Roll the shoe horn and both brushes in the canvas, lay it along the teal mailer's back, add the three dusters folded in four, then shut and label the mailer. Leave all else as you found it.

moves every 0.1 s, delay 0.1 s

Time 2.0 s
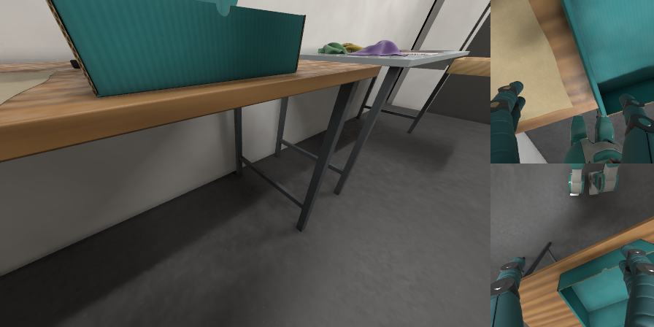C536 R522462298500600499402500478126t500425646i512574647m488574647e594418304 L442476307500600501598500522126t500575645i512426647m488426647e382431264 E487536

hold
R500498500 L500498500
R500493500e498502506 L500493500e500502503
R500487499e496501509 L500487500e500501504
R500483499e496495507 L500482500501500500500e501495503
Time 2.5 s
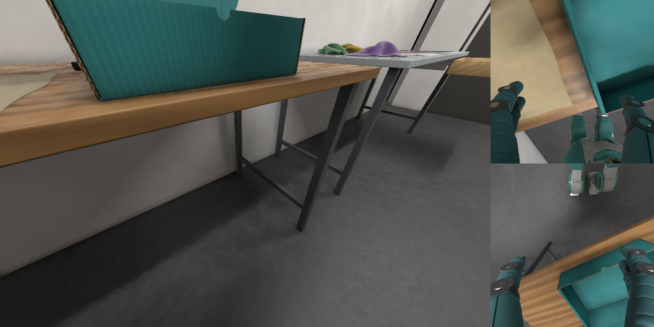C535 R520459299500600499402500479126t500425646i512574647m488574647e591418306 L439473308500600501598500521126t500575645i512426647m488426647e379431266 E487536

R500478500501500500500e496491505 L500477499e502490502
R500473500e495488504 L501473499e503487502
R500476499e496487502 L500476500e503486502
R500480500e498486500 L500480500e502486500
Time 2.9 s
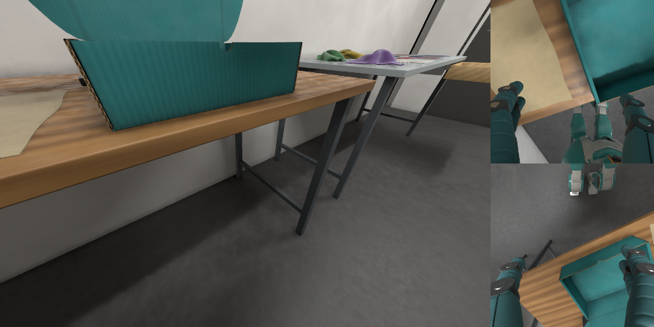C536 R522457297500600500402500479126t500425646i512574647m488574647e591423306 L442471306500600502598499522126t500575645i512426647m488426647e383435265 E487536

R500482500e499486500 L500482500e502485499
R500480499e499484499 L500480500501500500500e502483499
R500479499e500482498 L500478500e502481498
R500478500501500500500e500481497 L500477499e503479497
